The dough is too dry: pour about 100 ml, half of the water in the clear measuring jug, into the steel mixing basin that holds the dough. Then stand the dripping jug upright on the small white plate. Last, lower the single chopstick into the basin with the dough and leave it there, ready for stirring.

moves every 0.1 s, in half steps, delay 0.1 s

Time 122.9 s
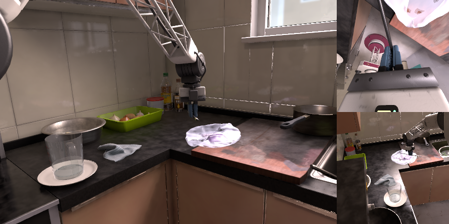C513 R514561488501599488600500506006e450428378

R391498539494500501500
R393498540494500501500
R393498540494500501500
R393498537
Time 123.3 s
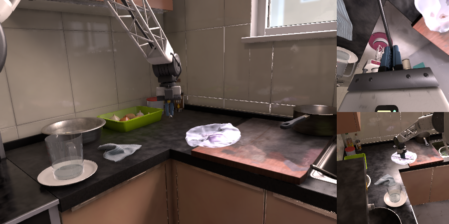C513 R492561496501599484600500505006e442428382

R393498537496500499500
R391496539494500501500
R393498540494500501500
R394498539494500501500
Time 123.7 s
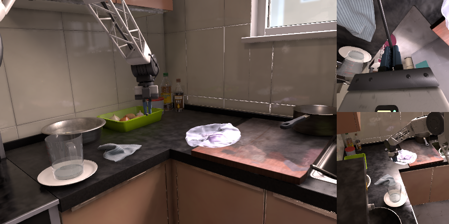C513 R469560504501598480600500505006e433429387

R393498537494500501500
R391498539494500501500
R391498539494502501500
R391498539496502499500
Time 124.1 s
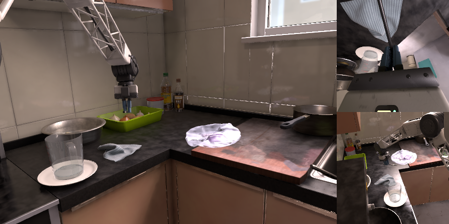C513 R446560512501597476600500505006e424431393

R391498539496500499500
R391498539494500501500
R394498539494500501500
R394498539494500501500
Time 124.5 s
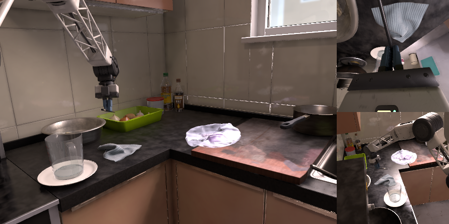C513 R424559521502596472600500505006e415435399

R391498539
R393502537494500501500
R395506537
R405528534494500501500
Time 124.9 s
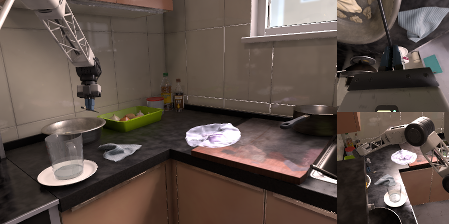C513 R401559529502595469600500505006e406440407

R417548531
R440570520
R462576514500500500500
R478564509
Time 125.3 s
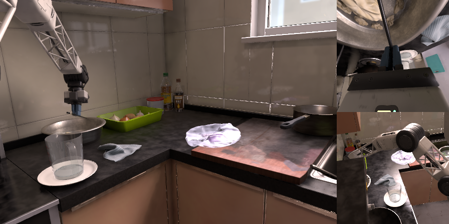C513 R386570534502594467600500505006e399449416

R486546505
R494524501
hold
hold
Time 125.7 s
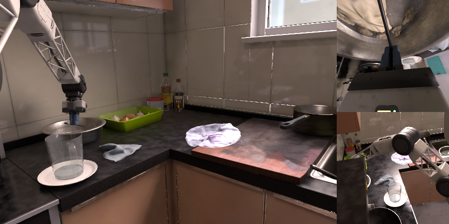C513 R383579535502594467600500505006e398451418

hold
hold
hold
hold
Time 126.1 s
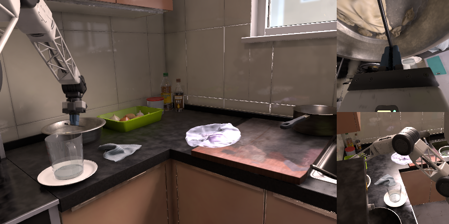C513 R383579535502594467600500505006e398451418

hold
hold
hold
hold
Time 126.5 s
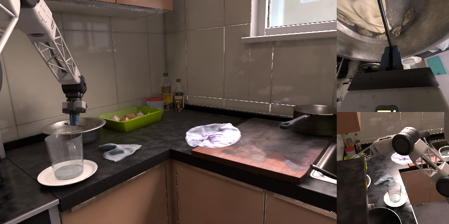C513 R383579535502594467600500505006e398451418

hold
hold
hold
hold
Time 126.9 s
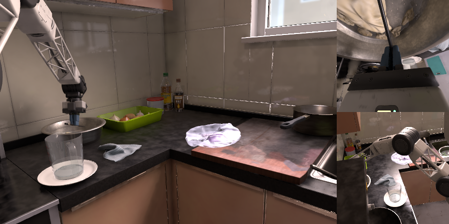C513 R383579535502594467600500505006e398451418

hold
hold
hold
hold
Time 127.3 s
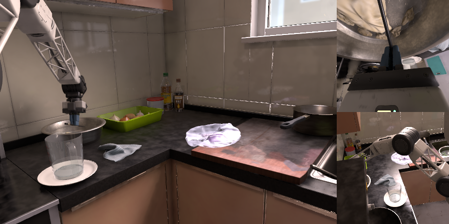C513 R383579535502594467600500505006e398451418

hold
hold
hold
hold
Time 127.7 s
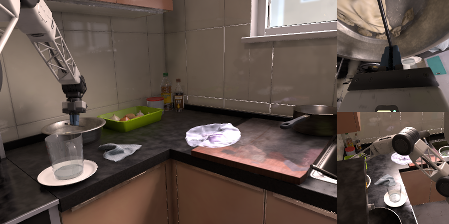C513 R383579535502594467600500505006e398451418

hold
hold
hold
hold
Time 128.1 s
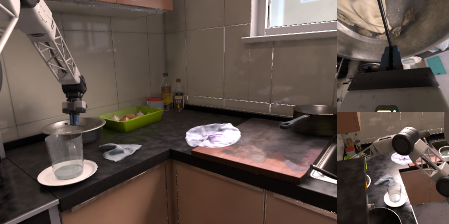C513 R383579535502594467600500505006e398451418

hold
hold
hold
hold
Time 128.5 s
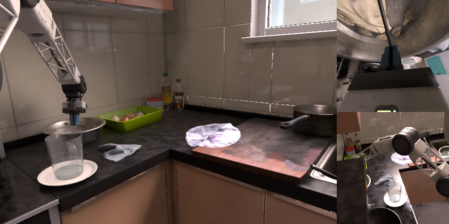C513 R383579535502594467600500505006e398451418

hold
hold
hold
hold
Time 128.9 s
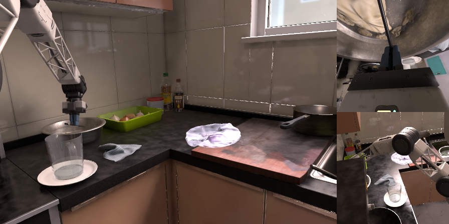C513 R383579535502594467600500505006e398451418

hold
hold
hold
hold
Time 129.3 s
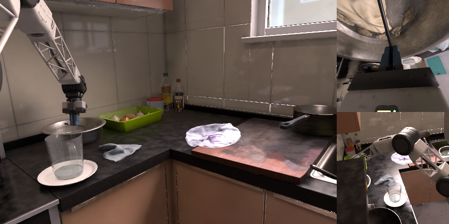C513 R383579535502594467600500505006e398451418

hold
hold
hold
hold
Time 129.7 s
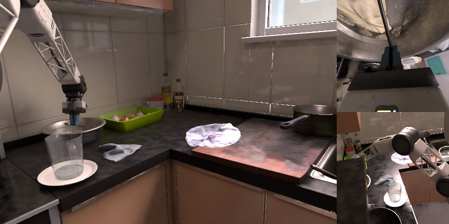C513 R383579535502594467600500505006e398451418

hold
hold
hold
hold
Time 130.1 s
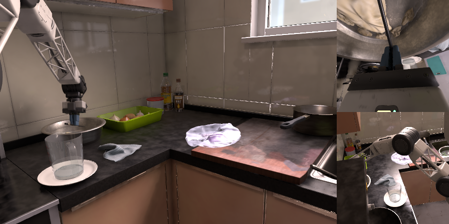C513 R383579535502594467600500505006e398451418

hold
hold
hold
hold
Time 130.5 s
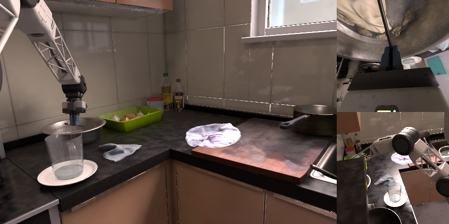C513 R383579535502594467600500505006e398451418

hold
hold
hold
hold
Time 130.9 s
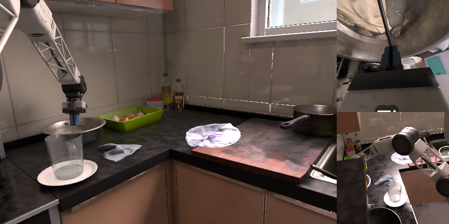C513 R383579535502594467600500505006e398451418

hold
hold
hold
hold
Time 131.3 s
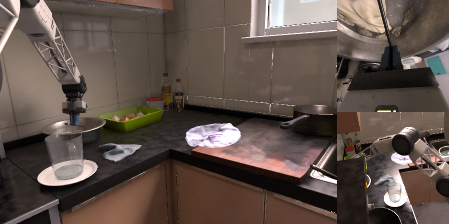C513 R383579535502594467600500505006e398451418

hold
hold
hold
hold
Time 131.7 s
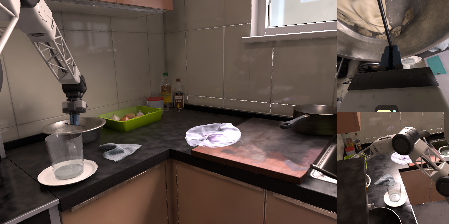C513 R383579535502594467600500505006e398451418

hold
hold
hold
hold
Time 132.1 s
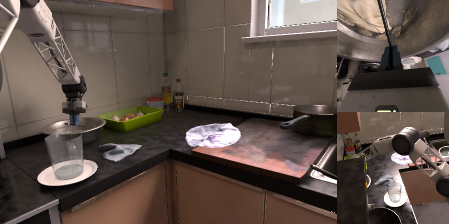C513 R383579535502594467600500505006e398451418

hold
hold
hold
hold
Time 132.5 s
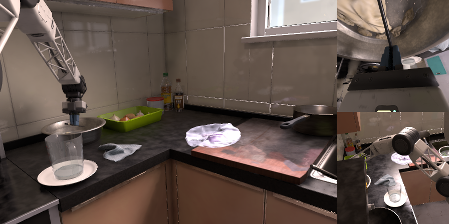C513 R383579535502594467600500505006e398451418

hold
hold
hold
hold
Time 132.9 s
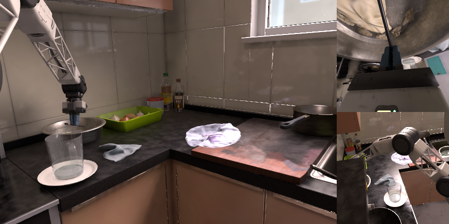C513 R383579535502594467600500505006e398451418

hold
hold
hold
hold
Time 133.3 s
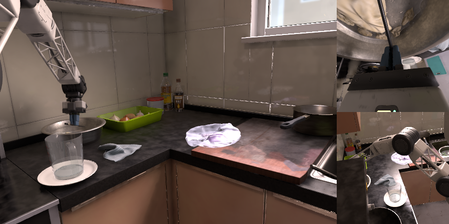C513 R383579535502594467600500505006e398451418

hold
hold
hold
hold
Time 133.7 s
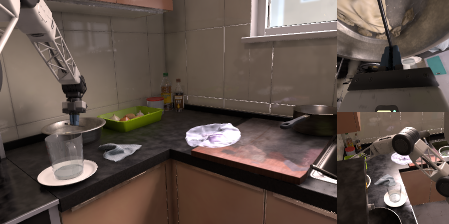C513 R383579535502594467600500505006e398451418

hold
hold
hold
hold
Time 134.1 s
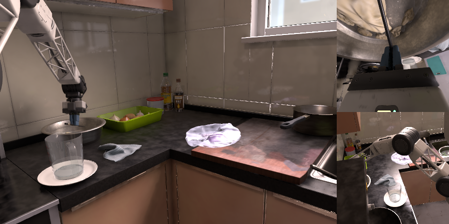C513 R383579535502594467600500505006e398451418

hold
hold
hold
hold
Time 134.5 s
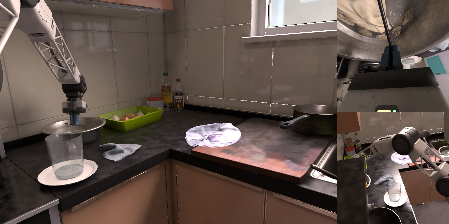C513 R383579535502594467600500505006e398451418

hold
hold
hold
hold
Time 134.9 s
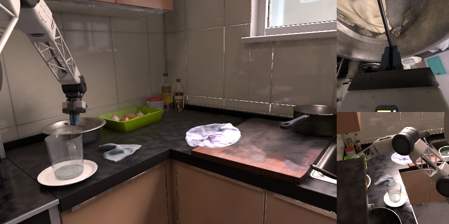C513 R383579535502594467600500505006e398451418

hold
hold
hold
hold
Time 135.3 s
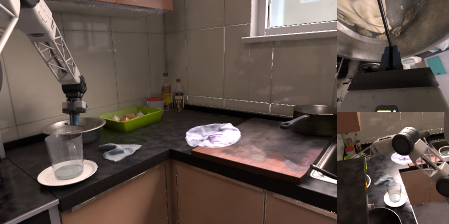C513 R383579535502594467600500505006e398451418

hold
hold
hold
R500506500
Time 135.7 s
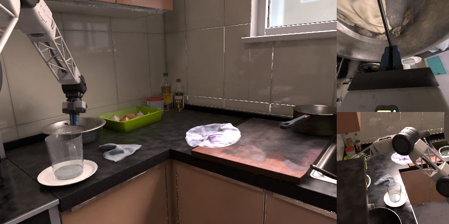C513 R383579535502594467600500505006e398451418

R500514500
R500520500
R500524500
R500526500
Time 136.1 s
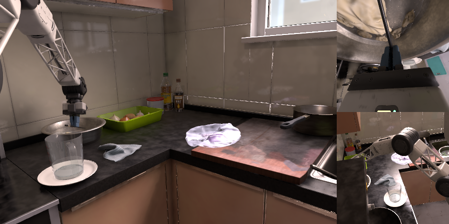C513 R383582535502594467600500505006e398453420

R500526500
R500520500
R500516500
R500508500
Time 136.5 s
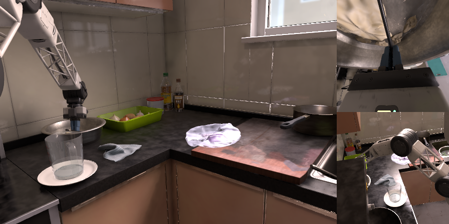C513 R383587535502594467600500505006e398455421

hold
hold
hold
hold
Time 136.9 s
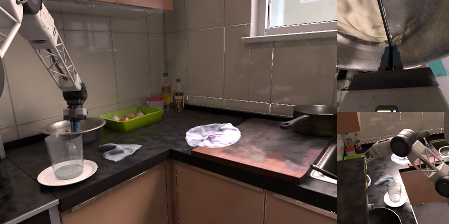C513 R383587535502594467600500505006e398455421

hold
hold
hold
hold
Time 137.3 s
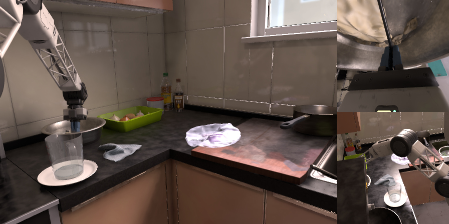C513 R383587535502594467600500505006e398455421

hold
hold
hold
R500500500500500500524
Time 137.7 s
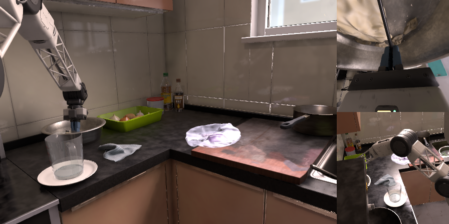C513 R383587535502594467600500505006e398455421

hold
hold
hold
hold
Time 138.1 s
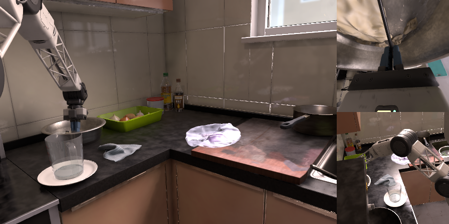C513 R383587535502594467600500505021e398455421

hold
R500494500
R500482500
R500464503
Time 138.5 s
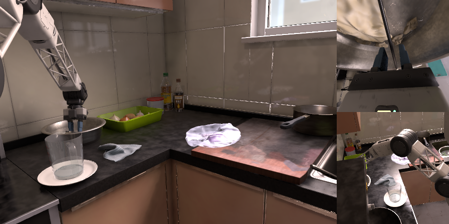C513 R383586535502594467600500505030e398454421

R499440504
R500420500
R501404488
R503402472
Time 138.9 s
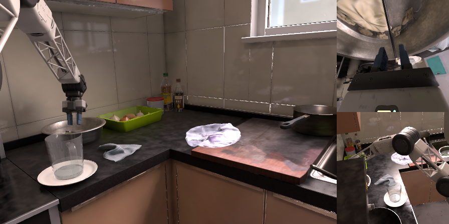C513 R383573535502594467600500505030e399448415

R506406452
R507418440
R506430438
R505448446
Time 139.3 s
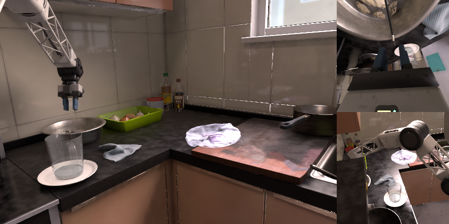C513 R384554525502594467600500505030e401436400

R504464461
R502480477
R503490490
R501498498
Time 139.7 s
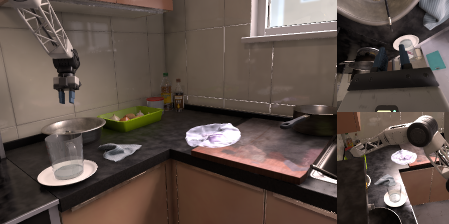C513 R385547517502594467600500505030e401432394

hold
hold
hold
hold
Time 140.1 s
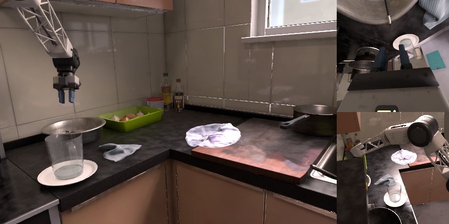C513 R385547517502594467600500505030e401432394

hold
hold
hold
hold
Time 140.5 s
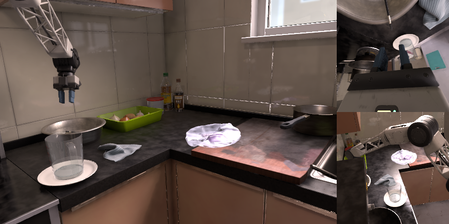C513 R385547517502594467600500505030e401432394

hold
hold
hold
hold
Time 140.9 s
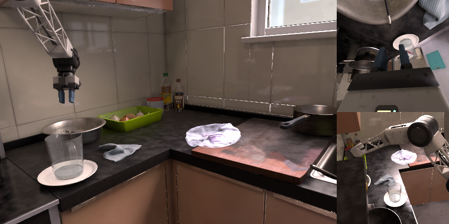C513 R385547517502594467600500505030e401432394

hold
hold
hold
hold
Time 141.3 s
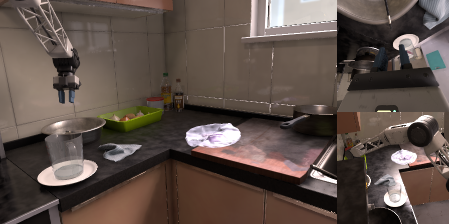C513 R385547517502594467600500505030e401432394

hold
hold
hold
hold
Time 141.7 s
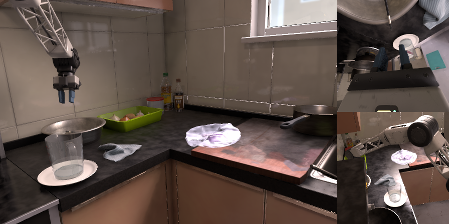C513 R385547517502594467600500505030e401432394

hold
hold
hold
hold
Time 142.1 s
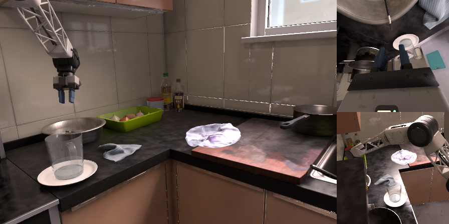C513 R385547517502594467600500505030e401432394

hold
hold
hold
hold
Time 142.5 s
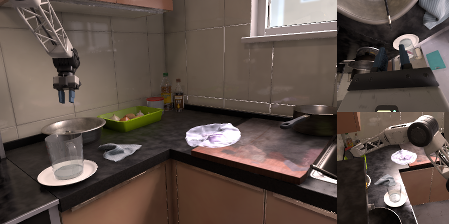C513 R385547517502594467600500505030e401432394

hold
hold
hold
hold
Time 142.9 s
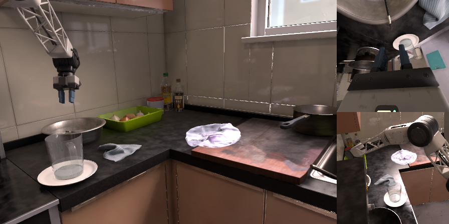C513 R385547517502594467600500505030e401432394

hold
hold
hold
hold
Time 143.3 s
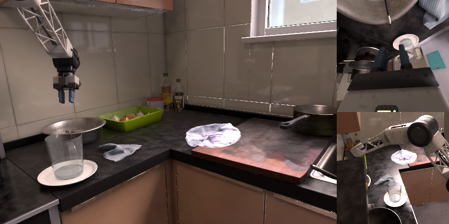C513 R385547517502594467600500505030e401432394

hold
hold
hold
hold
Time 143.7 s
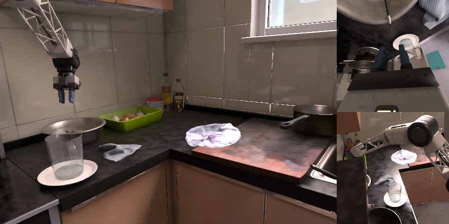C513 R385547517502594467600500505030e401432394

done
